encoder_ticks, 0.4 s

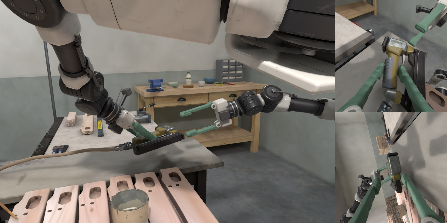R joints 72 14 -53 89 -34 -8 -46, 630 150 118, 30 92 -26, -8 -24 -97, 62. L joints -43 132 34 87 1 37 -101, 659 295 81, 20 -73 -66, -95 -30 5, 39. Torso joints 422. Camera -81 570 350, 88 -42 -22, -44 -90 -3
2871,2208,1445,3059,1662,1954,1528,62,1560,3546,2430,3034,2063,2464,898,39,422

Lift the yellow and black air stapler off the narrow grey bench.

2858,2193,1444,3020,1685,1998,1499,62,1563,3542,2431,3037,2064,2466,902,30,423
